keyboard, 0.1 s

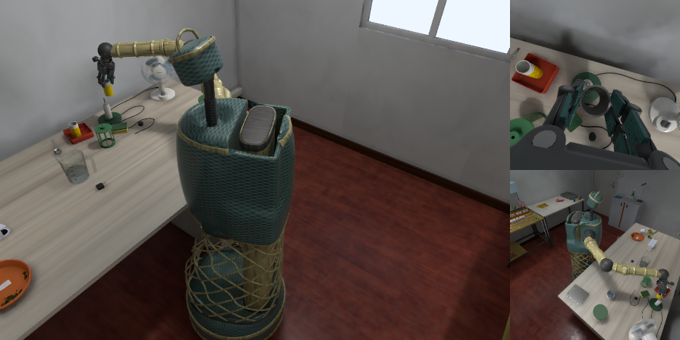R -871 1074 2039, -32 91 26, 63 0 77, 47. Base. Camera 1350, 0 65 76, 100 0 0

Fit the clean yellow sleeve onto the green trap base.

> x1 B 15 0 0.0
